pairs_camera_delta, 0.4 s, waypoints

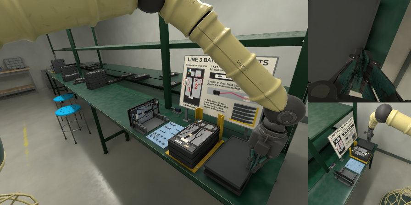R 354 219 512, 1 86 51, 65 38 -66, 3. Camera 503, -9 -91 -41

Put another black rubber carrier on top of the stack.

position x=-16 y=-60 z=-27 rotation rx=-2.0 ry=-17.8 rz=-7.4 grip=-3
